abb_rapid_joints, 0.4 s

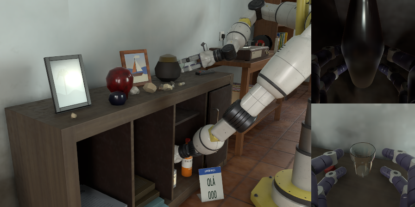R joints 106 26 -132 114 6 -68 -147, 882 -141 773, 94 13 -31, 14 -99 1, 104, tips 29 -65 235, 29 64 234, -29 64 234, -29 -64 234. L joints 37 17 -82 49 -42 -39 -151, 901 272 195, 89 5 -45, 5 -100 0, 93, tips 29 59 235, 29 -60 235, -29 -60 235, -29 59 235. Torso joints 443. Camera 55 1700 1057, 48 -84 -27, -87 -50 1
T_ROB_R: MoveAbsJ [106.4,25.7,-131.8,114.1,5.8,-67.7,-146.7], vmax, fine, tool0;
T_ROB_R: g_MoveTo 103.6;
T_ROB_R: Set_thumb [29.5,-64.8,234.7];
T_ROB_R: Set_index [29.5,64.4,234.4];
T_ROB_R: Set_middle [-29.5,64.4,234.4];
T_ROB_R: Set_ring [-29.5,-64.5,234.4];
T_ROB_L: MoveAbsJ [36.6,17.1,-81.7,49.1,-41.8,-39.1,-151.4], vmax, fine, tool0;
T_ROB_L: g_MoveTo 93.4;
T_ROB_L: Set_thumb [29.5,59.3,234.5];
T_ROB_L: Set_index [29.5,-59.6,234.8];
T_ROB_L: Set_middle [-29.5,-59.7,234.8];
T_ROB_L: Set_ring [-29.5,59.3,234.7];
Set_torso [443.3];

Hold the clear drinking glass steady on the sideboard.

T_ROB_R: g_MoveTo 104.0;
T_ROB_R: Set_thumb [29.5,-65.1,234.7];
T_ROB_R: Set_index [29.5,65.1,234.4];
T_ROB_R: Set_middle [-29.5,65.1,234.4];
T_ROB_R: Set_ring [-29.5,-65.2,234.4];
T_ROB_L: MoveAbsJ [36.6,17.2,-81.7,49.1,-41.8,-39.0,-151.3], vmax, fine, tool0;
T_ROB_L: g_MoveTo 78.1;
T_ROB_L: Set_thumb [29.5,50.9,234.6];
T_ROB_L: Set_index [29.5,-51.6,234.9];
T_ROB_L: Set_middle [-29.5,-51.7,234.9];
T_ROB_L: Set_ring [-29.5,51.3,234.7];
